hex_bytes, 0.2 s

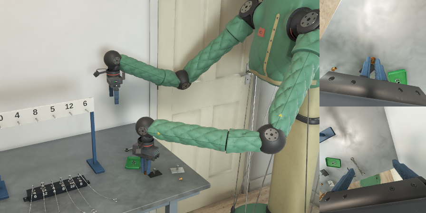R -232 665 1814, 0 100 0, -33 0 94, 110. L -52 851 1403, 0 100 0, -85 0 52, 13. Camera 901, 0 36 93, 100 -1 0

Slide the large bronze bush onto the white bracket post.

800802800800800801000624701795800800801FF4
